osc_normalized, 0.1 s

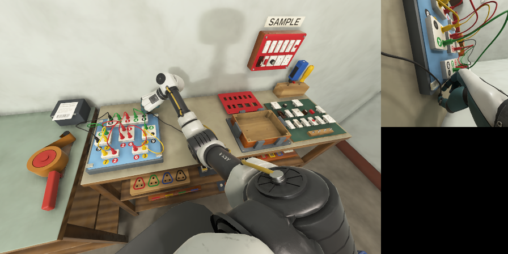R 656 -242 32, 55 5 -84, -8 100 1, 6, tips 15 32 124, 15 63 125, 6 44 74, -10 40 66, -21 39 59. Base. Head -38 46. Camera 97 -54 578, 48 -42 -77, -61 -79 5

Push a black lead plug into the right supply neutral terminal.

[0.030, 0.006, 0.068, 0.000, 0.000, 0.000, 0.85, 0.000, 0.000, 0.000, 0.003, -0.009, 0.005, 0.000, 0.000, 0.000, 0.000, 0.000, 0.000, 0.000, 0.000, 0.000, 0.000, 0.000, 0.000, 0.000, 0.000]
